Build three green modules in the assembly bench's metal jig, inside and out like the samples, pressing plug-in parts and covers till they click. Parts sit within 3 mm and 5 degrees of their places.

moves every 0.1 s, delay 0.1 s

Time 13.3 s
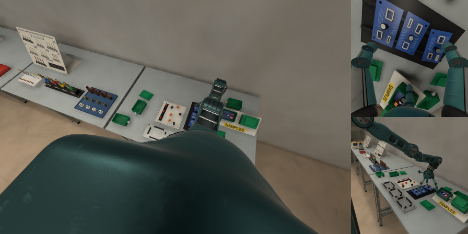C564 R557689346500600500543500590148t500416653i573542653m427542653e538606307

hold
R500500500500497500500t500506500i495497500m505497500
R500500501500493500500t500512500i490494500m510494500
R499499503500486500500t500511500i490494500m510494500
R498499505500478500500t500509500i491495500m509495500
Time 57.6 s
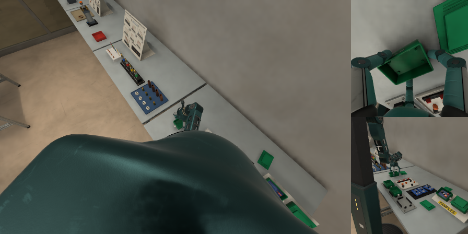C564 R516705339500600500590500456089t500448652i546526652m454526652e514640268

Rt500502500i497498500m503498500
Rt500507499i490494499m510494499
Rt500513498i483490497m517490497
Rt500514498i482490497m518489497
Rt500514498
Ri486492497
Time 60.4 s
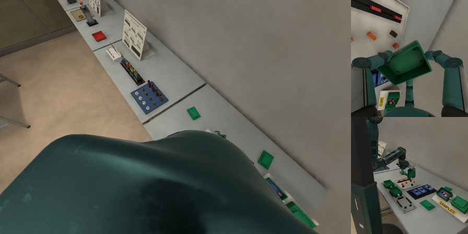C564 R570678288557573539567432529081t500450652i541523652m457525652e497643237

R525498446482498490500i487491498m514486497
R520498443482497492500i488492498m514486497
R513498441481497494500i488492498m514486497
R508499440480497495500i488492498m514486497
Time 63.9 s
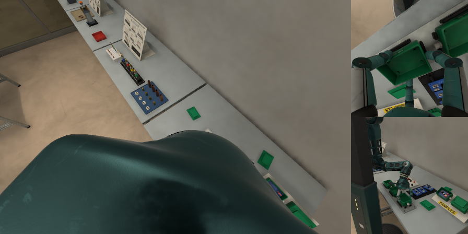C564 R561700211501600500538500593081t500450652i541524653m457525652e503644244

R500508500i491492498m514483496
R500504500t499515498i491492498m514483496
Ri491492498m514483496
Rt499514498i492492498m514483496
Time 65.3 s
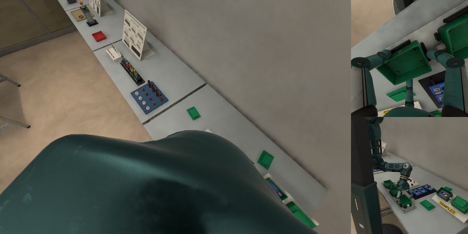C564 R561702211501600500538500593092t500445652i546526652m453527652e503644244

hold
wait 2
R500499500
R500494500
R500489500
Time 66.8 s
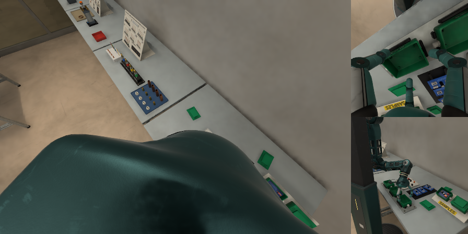C564 R561696211501600500537500593095t500444652i548528652m451528652e503644244

R525494527500483500500t500512500i490494500m510494500
R535498537500476501500t500512500i490494500m510494500
R540501543500472501500t500512500i490494500m510494500
R542502546500470500500t500512500i490494500m510494500
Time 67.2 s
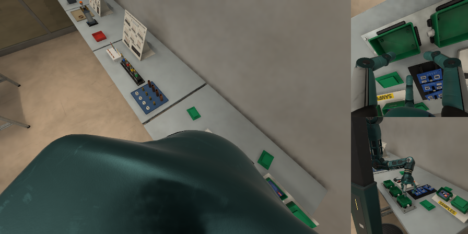C564 R571694221501600499516501599069t500458653i537521652m462522653e508644243

R543503547501470499500t500512500i490494500m511494500
R543503547501470500500t500512500i490494500m511494500
R543503547501470500500t500511500i490494500m511494500
R543502546501470499500t500505500i494497500m506496500
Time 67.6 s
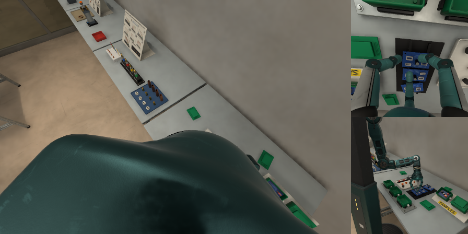C564 R588695241500600499473501596040t500474653i525515653m474515653e519643246

R542502546501470499500t500503500i495497500m505497500
R541502544501471500500t500503499i497498499m503498499
R538502541501474500500t500507498i493496497m507496497
R528502530501481499500t500501499i498499499m502499499
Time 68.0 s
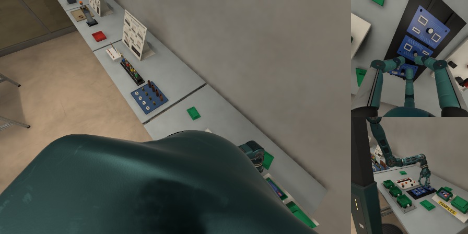C564 R606696260500600499435500576025t500480652i518511652m482511653e532640252

R517501518500488499500t500503499i495497498m506497498
R507501508500494499500t500497501i502501501m498501501
R503500502501498499500
R500500499i503502502m497502502
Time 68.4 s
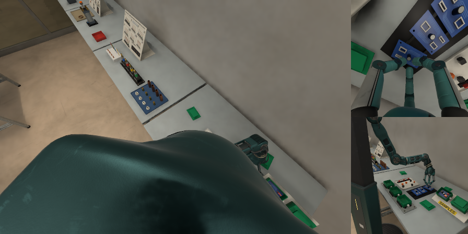C564 R614696269500600499421501562016t500483651i514508651m486508651e539637256

hold
hold
hold
hold
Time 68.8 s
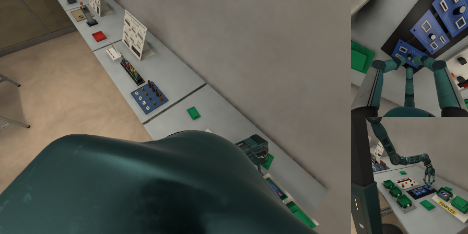C564 R614696269501600500421500561022t500481652i517510652m483510653e538637256

hold
R500504500
R500509500
R500514500
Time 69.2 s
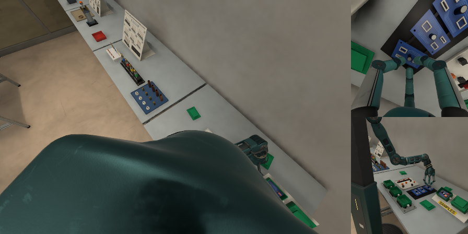C564 R614697269501600500421500561023t500481652i517510653m483510653e539637256

R500516500500500501500
R500513500
R501508500
hold
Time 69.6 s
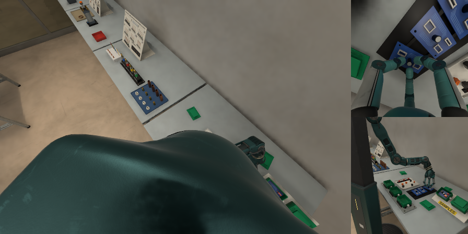C564 R614703269499600500421500561023t500481652i517510653m483510653e539636256

hold
hold
Rt500504500i496497500m505497500
hold
Rt500504500i495497500m505497500
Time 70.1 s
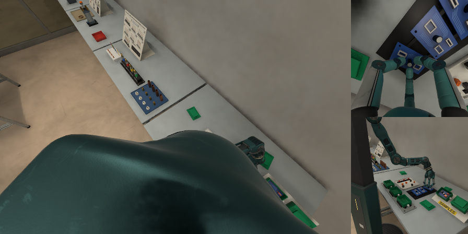C564 R614704269500600500421500561021t500482652i517510653m484509653e540636256

Rt500504501i495497500m505497500
Rt500504501i495497500m505497500
Rt500505500i499499500m503498500
Rt500503498i495497497m505497497
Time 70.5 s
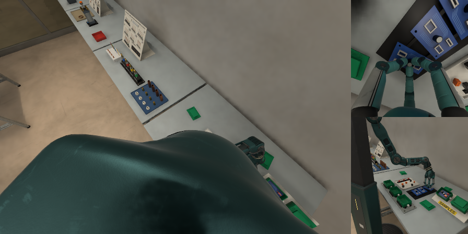C564 R614703269500600500421500561010t500486653i512507653m489507654e540636256

Rt500507495i490494493m510494493
Rt500510493i485491490m515491490
Rt500511494i486492491
hold
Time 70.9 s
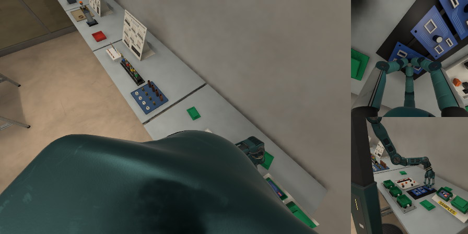C564 R614704269500600500421500561008t500488652i511506652m490506652e540636256

Rt500510495
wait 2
R500496500
R499491499
R496484496
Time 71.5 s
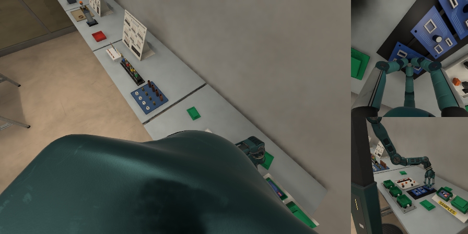C564 R614702269500600500421500561008t500488652i511506652m490506652e540636256

R492480491500501500500
R482482479500503500500
R472488466500504500500
R463493456500505500500
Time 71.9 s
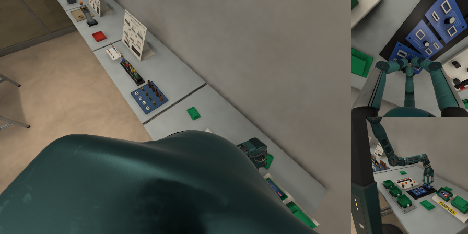C564 R609695263500600500423500564008t500488652i511506652m490506652e535638253

R459496452499506501500
R458497450499506501500
R458497451500506501500
R459497451500506500500
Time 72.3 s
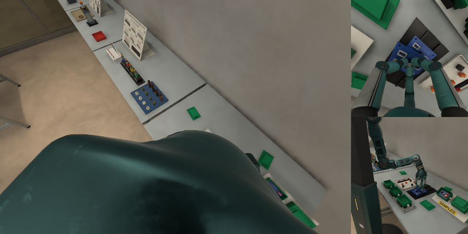C564 R592693243500600500428500569008t500488652i511506652m490506652e517643246

R459497451499506500500
R458498451499506501500
R459499452499506501500
R463501456499506500500
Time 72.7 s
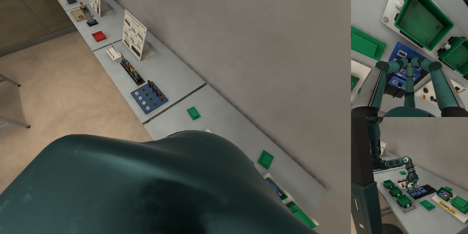C564 R575692222499600501434499576008t500488652i511506652m490506652e500644244

R469503463499505500500
R480504476
R490504488499501501500
R497503496
